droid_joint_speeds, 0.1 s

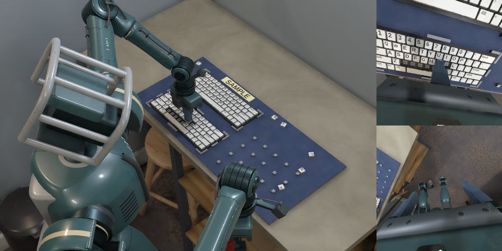R joints 120 41 -95 108 -63 97 -111, 390 -146 289, 0 0 -100, 0 -100 0, 110. L joints 29 116 -65 125 92 -50 54, 227 477 36, 0 0 -100, 65 -76 0, 0. Torso joints 371. Base. Camera 385 -846 1395, -8 68 -72, 100 4 -7

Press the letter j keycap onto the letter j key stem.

[0.00, -0.01, 0.00, -0.01, 0.00, 0.00, 0.00, 0.00, -0.05, -0.09, -0.05, -0.05, -0.10, 0.07, 0.06, 1.00, 0.000, 0.000, 0.000, 0.00]
